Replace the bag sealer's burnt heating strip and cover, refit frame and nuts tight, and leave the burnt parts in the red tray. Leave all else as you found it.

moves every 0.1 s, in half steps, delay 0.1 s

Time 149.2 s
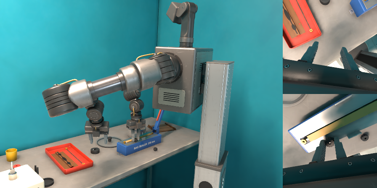C512 R497653610500600500590500543024e510560664 L453632545499590544600499503059e435558456

R499500501500626500500e503506500
R499500501500626500500e494492497
R500500503500628500500
R500500503500628500500e501502499
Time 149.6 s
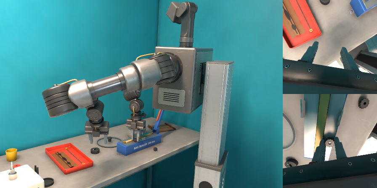C512 R497653610500600500590500456024e509560664 L453632545499590544600499503059e435558456

R501500501500628500500
R501500501500620500510e494492497
R501500501500576500508
R501500501500530500500
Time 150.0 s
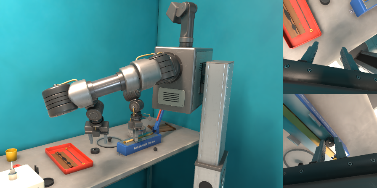C512 R497653610500600500523500403024e510560664 L452632545499590544600499503059e435558456

R501500499500506500500
R500500500500492500500
R500500500500450500500e493488496
R500500500500404500500
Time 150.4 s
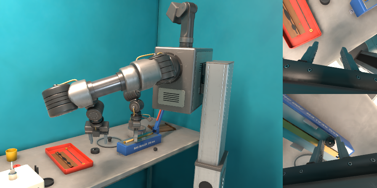C512 R497653610500600500511500401032e509559664 L452632545499590544600499503059e435558456

R501500499500378500500
R499500499500374500500e488482492
R500500500500374500500
R500500500500372500500
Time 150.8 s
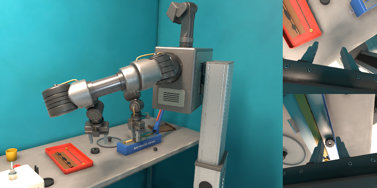C512 R497654610500600500576500435032e507556663 L452632545499590544600499503059e435558456

R500500500500372500500e488482492
R500500500500370500500
R500498500500374500500
R501498499500372500500e487478491
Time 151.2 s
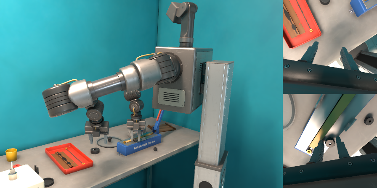C512 R497654610500600500598500519032e505552662 L453632545499590544600499503059e435558456

R500500500500374500500
R500500500500374500500
R500500500500374500500e501502501
R500500500500372500500
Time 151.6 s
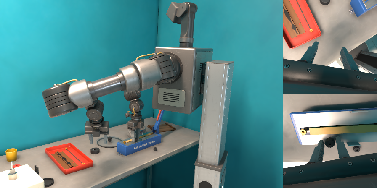C512 R497654610500600500547500588032e502549660 L452632545499590544600499503059e435558456

R501500501500372500500
R500500500500372500500e500500500
R500498500500374500500
R500500500500372500500e500500500
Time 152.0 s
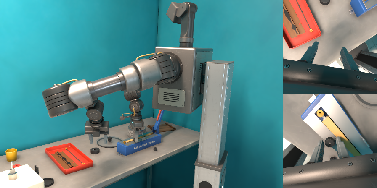C512 R497654610500600500461500592032e502548660 L452632545499590544600499503059e435558456

R500500500500372500500e503506503
R501500501500372500500
R501500501499374499500
R500500500500372500500e500500500
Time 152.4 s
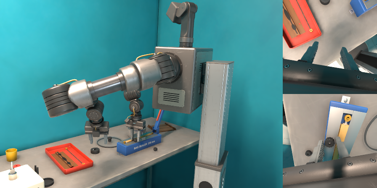C512 R497654610500600500404500527032e503549660 L452632545499590544600499503059e435558456

R500500500500372500500
R500500500500382500468
R500500500500422500500
R500500500500468500500
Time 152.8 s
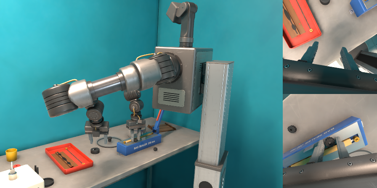C512 R497654610500600500418500443032e502548660 L452632545499590544600499503059e435558456

hold
hold
hold
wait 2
R500498500500546500500
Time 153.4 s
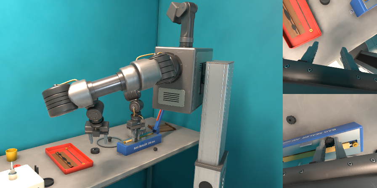C512 R497654610500600500427500432024e502547659 L452632545499590544600499503059e435558456

R501500499500590500500
R501500499500612500500
R501500499500614500500
R500500500500616500500
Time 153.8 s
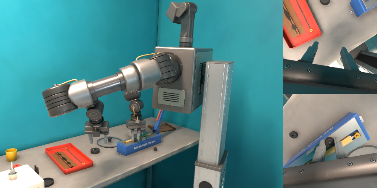C512 R497654610500600500403500475024e503550661 L452632545499590544600499503059e435558456

R500500500500614500500e509512508
R500500500500614500500
R499500499500614500500
R499500499500616500500
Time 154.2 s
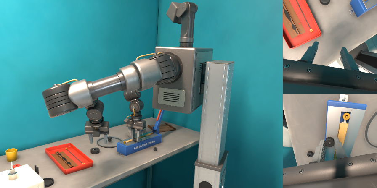C512 R497654610500600500415500553024e505553662 L453632545499590544600499503059e435558456

R499500499500616500500
R499500499500616500500
R499500499499614501500e510512506
R497500500499614501500
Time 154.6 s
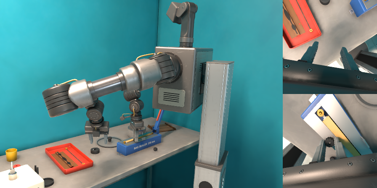C512 R497654610500600500480500598024e508557663 L453632545499590544600499503059e435558456

R499500501500616500500
R499500501500616500500
R499500501500616500500e506508503
R499500501500614500500e496492499
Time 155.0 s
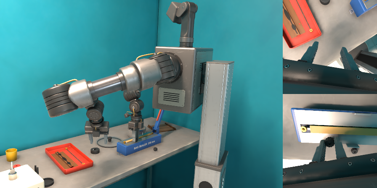C512 R497654610500600500557500582024e510560664 L453632545499590544600499503059e435558456

R499500501500610500500
R499500501500598500500e501502501
R499500501501578501500
R499500501501546501500
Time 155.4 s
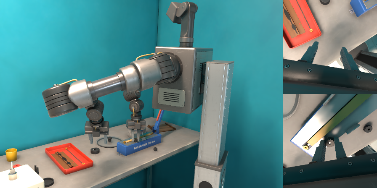C512 R497654610500600500598500521024e510560664 L452632545499590544600499503059e435558456

hold
hold
hold
R500500503500516500500
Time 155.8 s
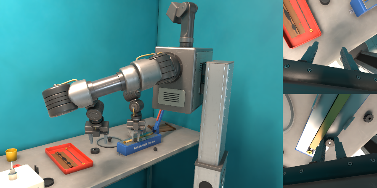C512 R497654610500600500600500502024e510561664 L453632545499590544600499503059e435558456

R500500503500530500500
R500500503500536500500e496490499
R500500503500534500500e490480499
R500500503500524500500
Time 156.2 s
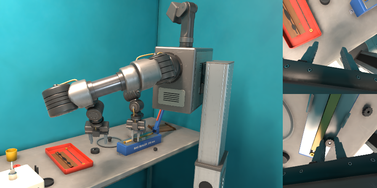C512 R497654610500600500599500484024e510561664 L452632545499590544600499503059e435558456

hold
hold
hold
R500500500500536500500
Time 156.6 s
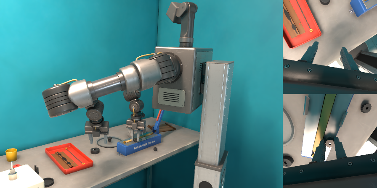C512 R497654610500600500597500477024e509559664 L452632545499590544600499503059e435558456

R500500500500568500500
R500500500500586500500e503506500
R500500500500580500500
R500500500500554500500
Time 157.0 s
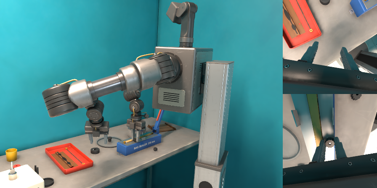C512 R497654610500600500578500438024e510560664 L453632545499590544600499503059e435558456

hold
hold
hold
R500500500500502500512
hold
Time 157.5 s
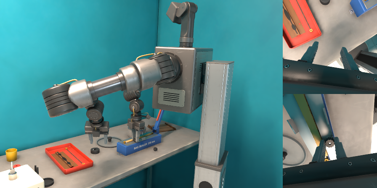C512 R497654610500600500568500426024e510561664 L452632545499590544600499503059e435558456

hold
hold
hold
hold
hold
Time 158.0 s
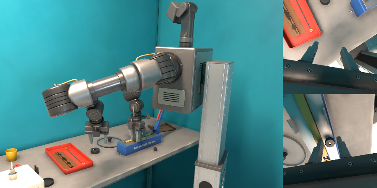C512 R497654610500600500567500426036e510561664 L452632545499590544600499503059e435558456

hold
R500482500e489476498
R503464500500494500500e480452498
R516458503501468501500e485450502
R536468505500440500500e498464511
R553482510500416500500e509484516
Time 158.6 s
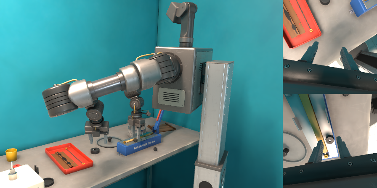C512 R498648610499600500573501432036e507554664 L452632545499590544600499503059e435558456

R562494512500402500503
R563502513500394500500
R560508511501394499500
R557512508501394499500
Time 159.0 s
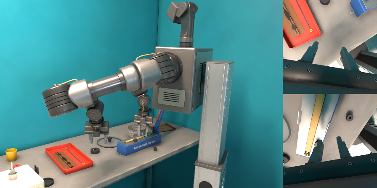C512 R510646612499600500600501490039e510553668 L453632545499590544600499503059e435558456

R557516508500392500500
R554522508500392500500e525528514
R553530510500392500500e528532514
R544542507500398500500e532540512
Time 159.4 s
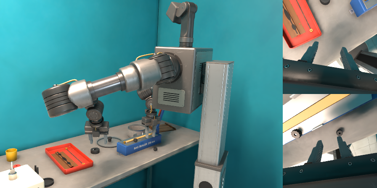C512 R521649614500600500579500561039e515558671 L452632545499590544600499503059e435558456

R534550507500406500500
R520548505500424500500
R511538502500448500500
R504522501500474500500
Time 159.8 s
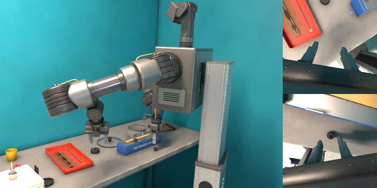C512 R529659615500600500526500597039e522566673 L452632545499590544600499503059e435558456

R500508500500490500500
hold
hold
hold
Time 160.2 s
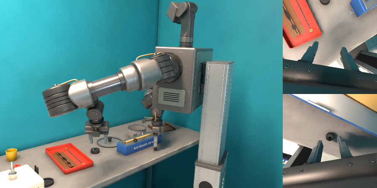C512 R529661616500600500514500599039e523568673 L452632545499590544600499503059e435558456

R500514500
R500526500
R500536500
R500534500
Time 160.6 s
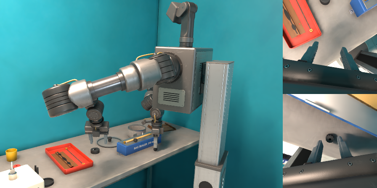C512 R529665615500600500514500599039e525570673 L452632545499590544600499503059e435558456

R500526500
R500512500499500501461
R500504500
R501502499500500500500
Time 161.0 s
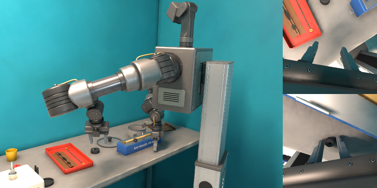C512 R529669616500600499514501599024e528574674 L452632545499590544600499503059e435558456

hold
hold
R500500500
hold
hold
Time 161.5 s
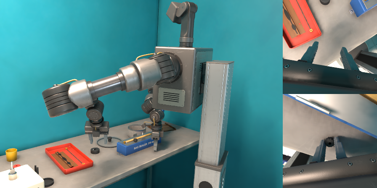C512 R529669616500600500514500599023e528574673 L452632545499590544600499503059e435558456

R500488500
R500474500500494500500
R497446503500466500500
R492426509500434500500
R483418522500406500500e470420516
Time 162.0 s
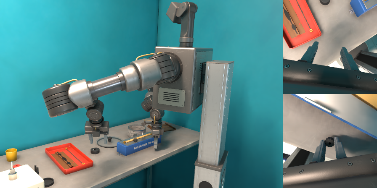C512 R529664616500600499506501600023e525570674 L452632545499590544600499503059e435558456

R472426537500392500500
R465444549501386499500
R459462558500386500500
R454478564500386500500
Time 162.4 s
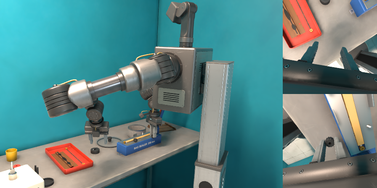C512 R524649622500600500438500579023e523555679 L452632545499590544600499503059e435558456

R451488567500386500500e539460535
R446494570500390500500e530460527
R446498570500396500500
R455506559500416500500
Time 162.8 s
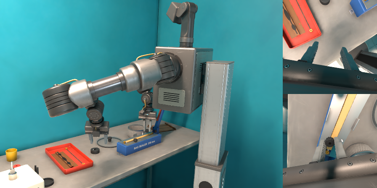C512 R512646638501600500400501503023e532544687 L453632545499590544600499503059e435558456

R468512541500442500500
R484510524501470501500
R495504509501488501500
hold
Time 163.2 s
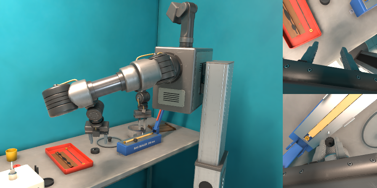C512 R507648645501600500405501468023e534544688 L452632545499590544600499503059e435558456

hold
R505504483
R510506471
R509504475
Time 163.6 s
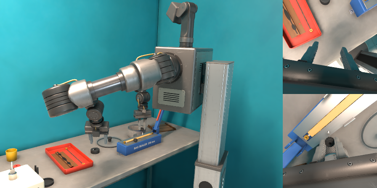C512 R507648644500600500406500467023e533544688 L452632545499590544600499503059e435558456

hold
R501500499
hold
hold
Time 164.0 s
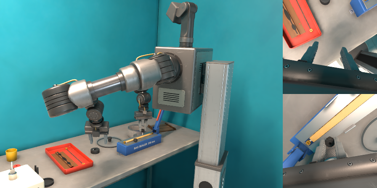C512 R508648641500600500406500467023e531545686 L452632545499590544600499503059e435558456

R500502500
R500506500
R500510500
R500510500
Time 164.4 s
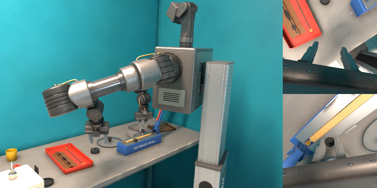C512 R508649641500600500406500467023e532546686 L452632545499590544600499503059e435558456

R500510500
R500510500
R500510500
R500510500
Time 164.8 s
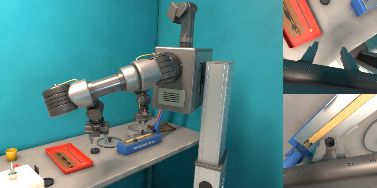C512 R508651641500600500406500467023e532547686 L452632545499590544600499503059e435558456

R500508500
hold
hold
hold
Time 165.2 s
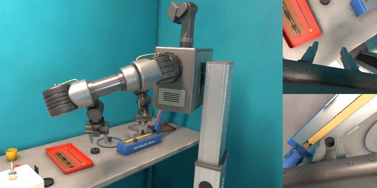C512 R508652641500600500406501467023e532548686 L453632545499590544600499503059e435558456

R499504499499550501500
R499504499499598501500
R499504499499624501500e510510504
R499504499499628501500
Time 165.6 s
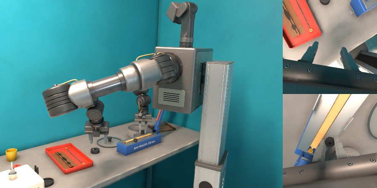C512 R508652641501600500400501509023e533549686 L453632545499590544600499503059e435558456

R499504499500630500500
R499504499500630500500
R500504500499630501500
R500504500500628503500e510512501
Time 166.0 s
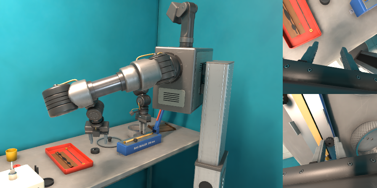C512 R508652641500600500445501583023e535552687 L453632545499590544600499503059e435558456

R499502499501628501500
R499502499500628500500
R499502499500630500500
R499502499500630500500
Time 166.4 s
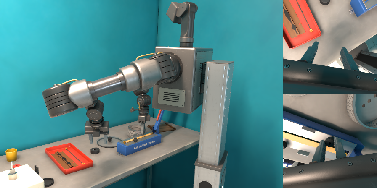C512 R508652642500600500530500595023e537554687 L453632545499590544600499503059e435558456

R499502499500630500500e504512498
R499502499500630500500
R499502499500628500500
R499502499500628500500
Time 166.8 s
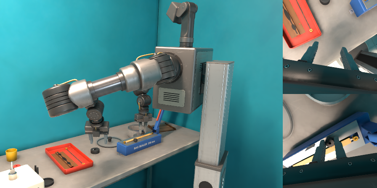C512 R508652642500600500593500536023e538556687 L453632545499590544600499503059e435558456

R499502499500628500500e503508500
R499502499500630500500
R499502499500630500500
R499502499499628501500
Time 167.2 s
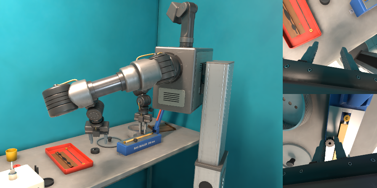C512 R508652642500600501587500450023e539559687 L453632545499590544600499503059e435558456

R499500499499630501500e504506498
R499500499500630500500e493492499
R499500499500628500500e493492499
R499500499500620500510
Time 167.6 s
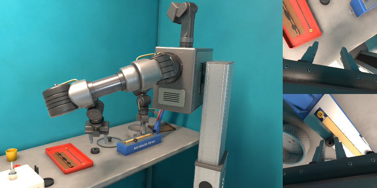C512 R508652642501600500515500401023e539560687 L453632545499590544600499503059e435558456

R499500499500580500509
hold
hold
R501500499500492500500
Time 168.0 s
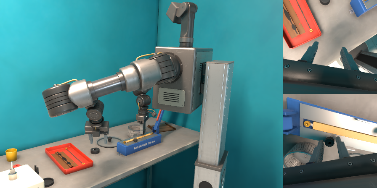C512 R508653641501600500470500405032e540560687 L452632545499590544600499503059e435558456

R501500501500450500500e494490500
R501500501500404500500
R500500500500378500500
R500500497500374500500
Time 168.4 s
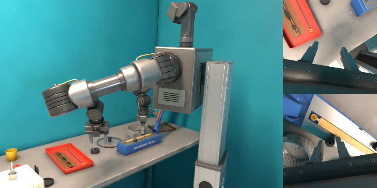C512 R508653642501600500513500401032e539559687 L452632545499590544600499503059e435558456

R500500500500374500500e492488500
R500500500500372500500
R500498500500372500500
R500498500500374500500
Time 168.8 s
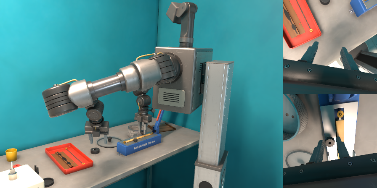C512 R508653641500600500585500448032e538557687 L452632545499590544600499503059e435558456

R500500500500374500500e493484502
R500500500500374500500
R500500500500372500500
R501500501500372500500
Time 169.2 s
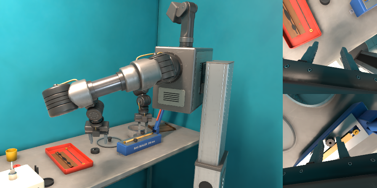C512 R508653641500600500594500533032e536554687 L452632545499590544600499503059e435557456

R500500500499372501500e494486500
R500500500500374500500
R500500500500372500500
R500500500500372500500
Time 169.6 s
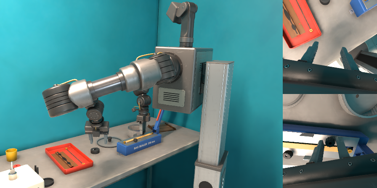C512 R508653641500600500533500594032e535552687 L453632545499590544600499503059e435558456

R500498500500372500500e492484500
R500500500500374500500
R500500500500374500500
R500500500500372500500
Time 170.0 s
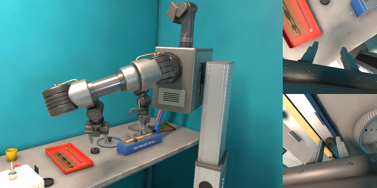C512 R508653641500600500447500585032e533550686 L452632545499590544600499503059e435558456

R500500500500372500500e489484498
R500500500500374500500
R500498500500374500500
R501500499500380500468
